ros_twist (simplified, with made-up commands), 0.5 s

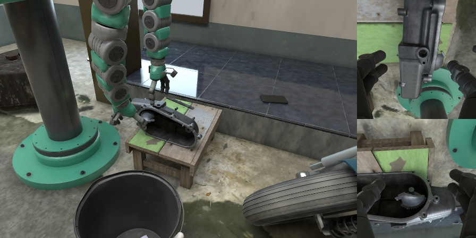R 428 -74 334, -1 43 -90, -99 10 6, 100, tips 0 -59 146, 12 58 147, -12 58 147. L 498 65 405, 1 0 -100, -14 -99 0, 95, tips 0 58 145, 12 -54 146, -12 -54 146. Camera 827 -807 903, -22 80 -55, 96 28 3

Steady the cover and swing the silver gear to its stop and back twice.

right_twist: {linear: {x: 0.001, y: 0.002, z: 0.000}, angular: {x: 0.00, y: 0.00, z: 0.00}}
right_gripper: {position: 0.100}
right_thumb: {thumb_x: 0.000, thumb_y: 0.000, thumb_z: 0.000}
right_index: {index_x: 0.000, index_y: 0.000, index_z: 0.000}
right_middle: {middle_x: 0.000, middle_y: 0.000, middle_z: 0.000}
left_twist: {linear: {x: -0.001, y: 0.002, z: 0.064}, angular: {x: 0.00, y: 0.00, z: 0.00}}
left_gripper: {position: 0.094}
left_thumb: {thumb_x: 0.000, thumb_y: 0.000, thumb_z: 0.000}
left_index: {index_x: 0.000, index_y: 0.000, index_z: 0.000}
left_middle: {middle_x: 0.000, middle_y: 0.000, middle_z: 0.000}
